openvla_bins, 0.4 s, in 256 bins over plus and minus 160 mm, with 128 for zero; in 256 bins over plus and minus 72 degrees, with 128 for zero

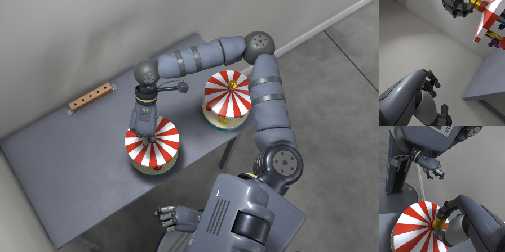R -118 23 1261, -4 35 93, -10 93 -36, 21, tips 15 27 124, 24 63 125, 7 63 125, -10 41 61, -21 40 55. L -88 291 1261, -81 34 48, 59 50 64, 25, tips 16 -19 107, 17 -75 107, 6 -43 74, -10 -40 66, -21 -39 59. Base. Camera 2216, 4 -35 -94

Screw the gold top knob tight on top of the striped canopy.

128 128 128 126 151 188 16 128 129 127 128 128 128 128 127 128 128 129 126 127 128 126 128 128 128 128 128 128 66 128 128 128 128 128 128 128 128 128 128 128 128 128 128 128 128 128 128
